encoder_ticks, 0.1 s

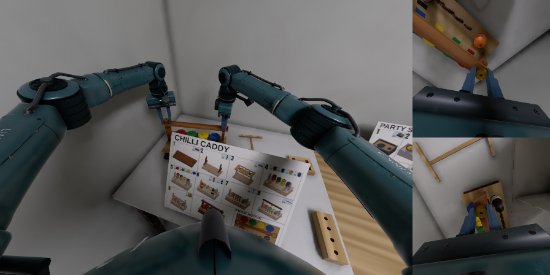R joints 84 4 -75 45 75 -96 -38, 603 -56 199, 1 0 -100, -98 22 -1, 25. L joints 95 18 -104 42 103 -85 41, 634 212 200, 0 0 -100, -33 95 0, 24. Torso joints 433. Base. Camera 112 3 567, 74 3 -67, 4 -100 0
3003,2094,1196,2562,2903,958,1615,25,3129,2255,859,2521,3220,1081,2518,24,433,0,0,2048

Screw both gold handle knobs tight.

2995,2086,1224,2551,2878,944,1931,0,3120,2257,889,2524,3188,1069,2194,0,433,0,0,2048
